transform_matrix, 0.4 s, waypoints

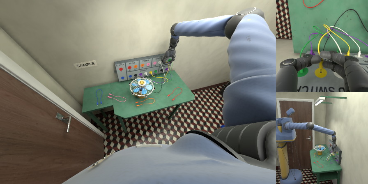R 931 -537 207, 4 0 -100, -4 100 0, 0, tips 0 -13 158, 15 3 159, -15 12 160. Base. Head -12 53. Camera 132 -24 855, 59 -13 -80, -22 -98 0
matrix: -0.998 -0.045 0.041 0.931 -0.045 0.999 0.004 -0.537 -0.041 0.002 -0.999 0.207; gripper: 0.000; thumb: 0.000 -0.013 0.158; index: 0.015 0.003 0.159; middle: -0.015 0.012 0.160
base: 0.000 0.000 0.000
head: -0.218 0.918

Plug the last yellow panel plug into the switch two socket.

matrix: -0.997 -0.040 0.060 0.938 -0.040 0.999 0.000 -0.537 -0.060 -0.002 -0.998 0.204; thumb: 0.000 -0.001 0.150; index: 0.015 -0.006 0.153; middle: -0.015 0.000 0.154
